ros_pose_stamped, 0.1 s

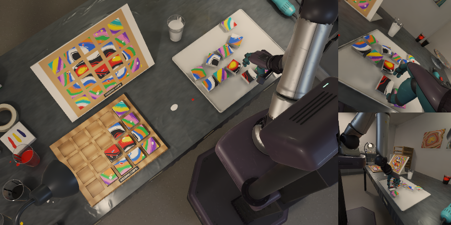R 350 -170 55, 0 0 -100, 99 13 0, 56, tips 14 15 125, 21 86 125, 4 86 125, -10 43 55, -22 42 51. Base. Camera -64 463 1448, 29 -17 -94, -51 -86 0
pose: {position: {x: 0.3500, y: -0.1704, z: 0.0550}, orientation: {x: -0.660, y: -0.752, z: 0.001, w: 0.001}}
gripper: {position: 0.0558}
thumb: {thumb_x: 0.0139, thumb_y: 0.0149, thumb_z: 0.1247}
index: {index_x: 0.0211, index_y: 0.0857, index_z: 0.1253}
middle: {middle_x: 0.0042, middle_y: 0.0857, middle_z: 0.1254}
ring: {ring_x: -0.0099, ring_y: 0.0429, ring_z: 0.0555}
little: {little_x: -0.0220, little_y: 0.0422, little_z: 0.0508}
base: {forward: 0.0000, left: 0.0000, turn_left: 0.000}

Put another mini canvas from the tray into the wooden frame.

pose: {position: {x: 0.3497, y: -0.1687, z: 0.0544}, orientation: {x: -0.660, y: -0.752, z: 0.001, w: 0.001}}
gripper: {position: 0.0562}
thumb: {thumb_x: 0.0140, thumb_y: 0.0149, thumb_z: 0.1247}
index: {index_x: 0.0217, index_y: 0.0856, index_z: 0.1253}
ring: {ring_x: -0.0100, ring_y: 0.0431, ring_z: 0.0552}
little: {little_x: -0.0216, little_y: 0.0422, little_z: 0.0508}
